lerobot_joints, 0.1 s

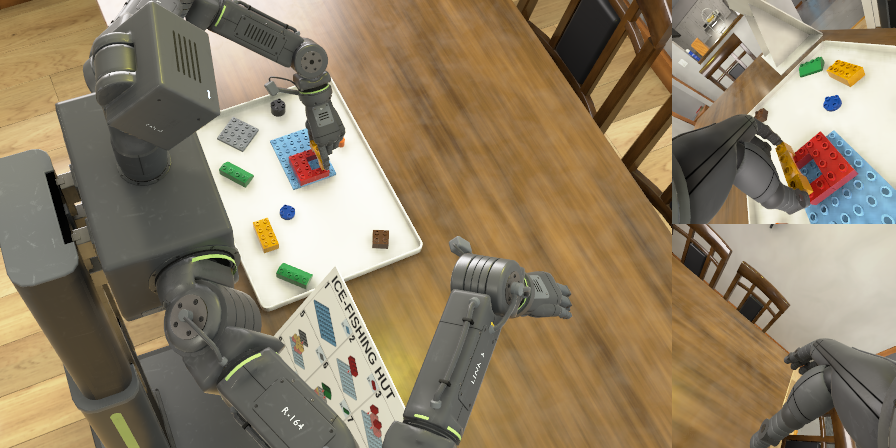R joints 123 74 -112 121 75 -69 50, 490 -296 1196, 0 0 -100, 100 0 0, 81, tips 13 -10 103, 18 89 104, 3 90 105, -11 90 102, -24 88 86. L joints 37 60 -72 85 110 -48 -86, 407 273 823, 0 0 -100, -5 100 0, 38, tips 13 -5 105, 13 -76 106, 5 -36 55, -8 -34 50, -18 -33 46. Torso joints 835. Base. Camera 21 -676 2377, 20 44 -88, 93 -36 3
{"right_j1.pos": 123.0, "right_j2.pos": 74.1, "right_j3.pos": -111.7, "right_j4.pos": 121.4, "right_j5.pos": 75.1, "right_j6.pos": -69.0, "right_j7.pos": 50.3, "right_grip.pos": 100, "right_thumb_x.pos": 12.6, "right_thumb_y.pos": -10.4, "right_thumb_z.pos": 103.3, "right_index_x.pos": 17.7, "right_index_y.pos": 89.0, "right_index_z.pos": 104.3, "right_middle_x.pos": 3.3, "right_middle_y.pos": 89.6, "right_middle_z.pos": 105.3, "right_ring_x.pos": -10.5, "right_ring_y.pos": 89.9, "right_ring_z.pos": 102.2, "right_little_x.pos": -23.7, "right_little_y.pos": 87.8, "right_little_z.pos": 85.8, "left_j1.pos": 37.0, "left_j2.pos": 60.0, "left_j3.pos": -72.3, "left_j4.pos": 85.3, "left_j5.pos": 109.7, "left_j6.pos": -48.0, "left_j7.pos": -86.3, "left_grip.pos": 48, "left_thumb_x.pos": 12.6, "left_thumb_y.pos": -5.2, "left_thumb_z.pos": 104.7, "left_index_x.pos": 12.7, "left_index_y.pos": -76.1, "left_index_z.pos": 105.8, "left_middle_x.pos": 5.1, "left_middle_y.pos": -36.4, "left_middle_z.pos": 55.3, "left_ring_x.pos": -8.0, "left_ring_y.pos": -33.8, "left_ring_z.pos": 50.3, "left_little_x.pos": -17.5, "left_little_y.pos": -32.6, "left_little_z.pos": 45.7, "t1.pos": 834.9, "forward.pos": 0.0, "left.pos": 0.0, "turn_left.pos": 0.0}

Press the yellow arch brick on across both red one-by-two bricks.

{"right_j1.pos": 123.0, "right_j2.pos": 74.0, "right_j3.pos": -111.7, "right_j4.pos": 121.3, "right_j5.pos": 75.1, "right_j6.pos": -69.0, "right_j7.pos": 50.3, "right_grip.pos": 100, "right_thumb_x.pos": 12.5, "right_thumb_y.pos": -10.3, "right_thumb_z.pos": 103.3, "right_index_x.pos": 17.8, "right_index_y.pos": 89.0, "right_index_z.pos": 104.3, "right_middle_x.pos": 3.3, "right_middle_y.pos": 89.6, "right_middle_z.pos": 105.3, "right_ring_x.pos": -10.6, "right_ring_y.pos": 89.9, "right_ring_z.pos": 102.2, "right_little_x.pos": -23.7, "right_little_y.pos": 87.8, "right_little_z.pos": 85.8, "left_j1.pos": 36.9, "left_j2.pos": 59.0, "left_j3.pos": -72.2, "left_j4.pos": 83.6, "left_j5.pos": 109.7, "left_j6.pos": -48.1, "left_j7.pos": -87.2, "left_grip.pos": 30, "left_thumb_x.pos": 13.6, "left_thumb_y.pos": -22.2, "left_thumb_z.pos": 103.6, "left_index_x.pos": 13.6, "left_index_y.pos": -60.2, "left_index_z.pos": 105.6, "left_middle_x.pos": 5.1, "left_middle_y.pos": -36.9, "left_middle_z.pos": 53.8, "left_ring_x.pos": -8.0, "left_ring_y.pos": -34.3, "left_ring_z.pos": 48.4, "left_little_x.pos": -17.2, "left_little_y.pos": -32.6, "left_little_z.pos": 44.4, "t1.pos": 834.9, "forward.pos": -0.2, "left.pos": -0.1, "turn_left.pos": 0.0}
